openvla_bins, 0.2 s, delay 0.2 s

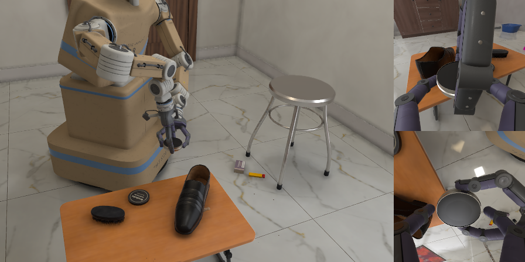R -91 43 1315, 13 85 52, 0 -52 85, 81, tips 0 -49 146, 0 49 147. L -90 50 1327, -2 72 -69, -100 -4 -1, 64, tips 0 42 146, 0 -39 146. Camera 1089, 4 -86 -51

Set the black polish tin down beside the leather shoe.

128 128 128 128 128 128 142 128 131 128 128 126 128 128 128 128 128 128 128 99 128 128 128 128 128 128
